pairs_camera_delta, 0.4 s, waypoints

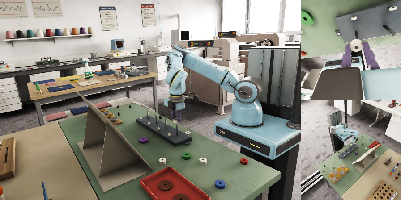R 127 88 952, 8 95 29, -53 -21 82, 26. Base. Camera 481, -8 -95 -29

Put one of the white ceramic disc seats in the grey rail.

position x=+2 y=+3 z=+8 grip=-10
